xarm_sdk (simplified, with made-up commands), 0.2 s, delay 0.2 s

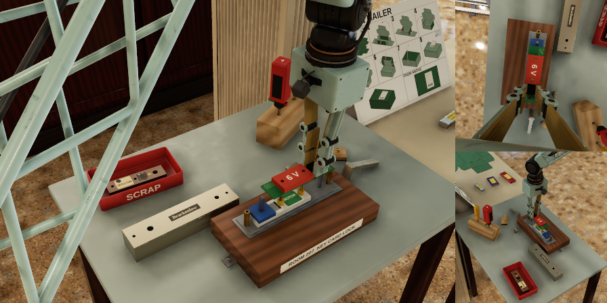R 800 384 139, 0 0 -100, -2 100 0, 23. Base. Camera 241 -161 778, 42 66 -63, 84 -54 0
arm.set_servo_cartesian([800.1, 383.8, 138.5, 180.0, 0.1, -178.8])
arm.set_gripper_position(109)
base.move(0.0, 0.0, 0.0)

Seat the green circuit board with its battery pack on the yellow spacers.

arm.set_servo_cartesian([801.0, 383.8, 114.8, 180.0, 0.0, -178.8])
arm.set_gripper_position(72)
base.move(0.0, -0.1, 0.0)
